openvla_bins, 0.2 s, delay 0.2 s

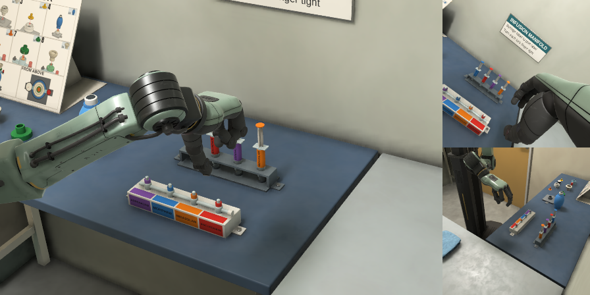R -10 8 1287, 17 70 69, 46 -68 57, 49, tips 20 21 149, 31 87 150, 8 91 150, -13 49 80. Base. Camera 903, -5 -85 -52

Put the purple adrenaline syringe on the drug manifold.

123 128 135 130 131 129 85 128 129 128 128 128 128 128 127 128 128 128 128 128 128 128
